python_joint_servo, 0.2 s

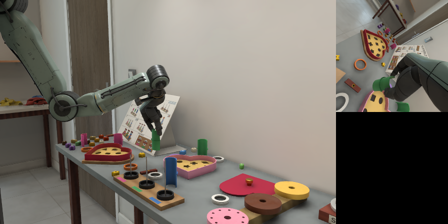R joints 56 20 93 44 -111 -106, 468 -337 967, 27 -14 -95, 48 87 1, 23, tips 19 26 149, 20 84 150, 8 53 80, -13 50 71. Torso joints 745. Base. Camera -575 -1022 1262, 84 51 -17, 51 -86 -1
arm.servo_j([0.982, 0.354, 1.622, 0.771, -1.931, -1.851])
arm.gripper.move(0.023)
arm.move_thumb(0.019, 0.026, 0.149)
arm.move_index(0.020, 0.084, 0.150)
arm.move_middle(0.008, 0.053, 0.080)
arm.move_ring(-0.013, 0.050, 0.071)
torso.move(0.745)
base.move(0.000, 0.000, 0.000)

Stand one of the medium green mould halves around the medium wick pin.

arm.servo_j([0.982, 0.353, 1.625, 0.772, -1.931, -1.850])
arm.gripper.move(0.008)
arm.move_thumb(0.020, 0.033, 0.148)
arm.move_index(0.021, 0.078, 0.149)
base.move(-0.046, -0.001, 0.040)
